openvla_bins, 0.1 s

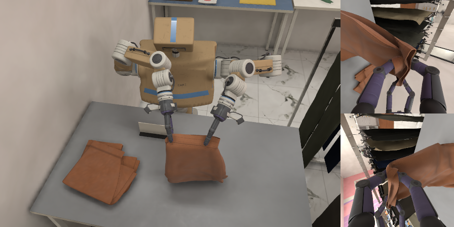R 4 95 1000, 15 98 -15, 13 13 98, 1, tips 0 -25 146, 0 -7 143. L 134 105 976, -46 89 -6, -14 -13 -98, 1, tips 0 26 146, 0 8 142. Base. Camera 1177, -4 -67 -74

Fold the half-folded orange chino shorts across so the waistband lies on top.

128 129 128 128 128 128 0 128 128 128 128 128 128 128 128 128 127 127 127 0 128 128 128 128 128 128 128 128 128
